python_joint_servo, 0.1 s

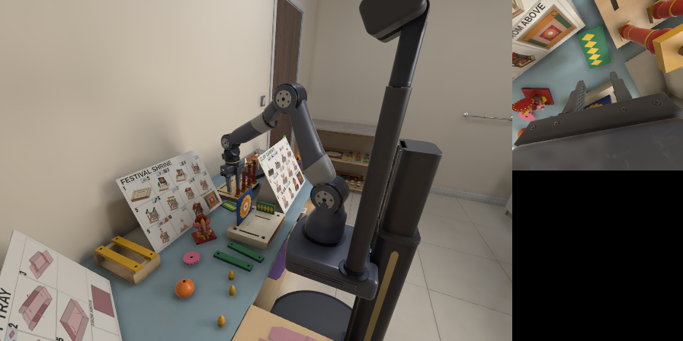R joints 10 36 87 1 62 7, 495 -71 117, -7 2 -100, -29 -96 0, 45. Torso joints 477. Base. Camera -4 801 632, 37 -84 -39, -91 -42 3
arm.servo_j([0.168, 0.624, 1.511, 0.014, 1.078, 0.117])
arm.gripper.move(0.045)
torso.move(0.477)
base.move(0.000, 0.000, 0.000)

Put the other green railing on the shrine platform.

arm.servo_j([0.178, 0.651, 1.552, 0.020, 1.006, 0.121])
arm.gripper.move(0.072)
